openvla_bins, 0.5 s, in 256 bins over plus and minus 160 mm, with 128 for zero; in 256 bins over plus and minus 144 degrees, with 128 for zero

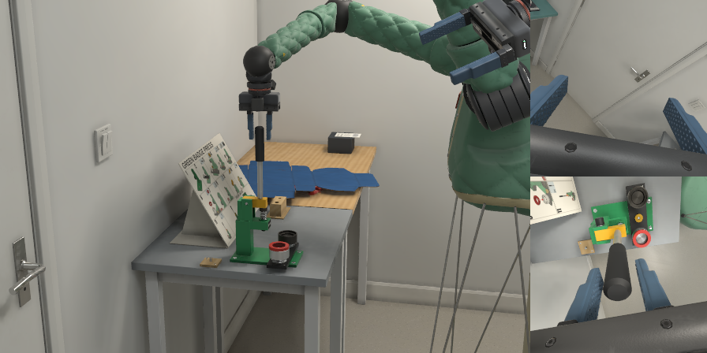R -14 -118 2079, 1 96 27, 99 3 -16, 38. L 275 -188 1134, -91 41 7, -23 -64 74, 110. Base. Camera 842, -1 -96 -28

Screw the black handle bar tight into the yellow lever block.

128 128 129 127 79 114 89 128 128 128 128 128 128 255 128 128 128
